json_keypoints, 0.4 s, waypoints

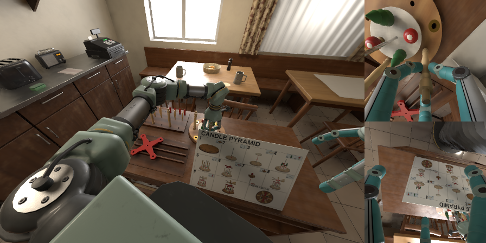R 402 -206 391, 0 0 -100, 0 100 0, 142, tips 0 -82 147, 71 41 147, -71 41 147. L 584 166 145, -1 0 -100, -9 -100 0, 12, tips 0 15 145, 12 -6 146, -12 -6 146. Base. Head 33 44. Camera 96 44 666, 60 39 -70, 54 -84 0
{"right": {"points": [402.3, -205.9, 511.0, 402.1, -286.9, 390.9, 402.1, -124.8, 391.0], "thumb": [0.0, -81.8, 146.7], "index": [70.7, 40.8, 146.7], "middle": [-70.7, 40.8, 146.7]}, "left": {"points": [585.2, 166.5, 264.8, 583.1, 149.9, 144.9, 585.9, 182.0, 144.7], "thumb": [0.0, 14.7, 145.5], "index": [12.2, -6.3, 146.1], "middle": [-12.4, -6.4, 146.0]}, "base": [0.0, 0.0, 0.000], "head": [0.568, 0.769]}

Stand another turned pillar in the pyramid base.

{"right": {"points": [402.3, -205.2, 511.0, 402.2, -286.2, 391.0, 402.2, -124.1, 391.0]}, "left": {"points": [585.2, 166.4, 258.0, 583.7, 155.9, 138.0, 585.4, 175.8, 137.9], "thumb": [0.0, 14.3, 145.0], "index": [11.2, -5.3, 145.6], "middle": [-11.4, -5.4, 145.5]}, "base": [0.3, -0.2, 0.001]}
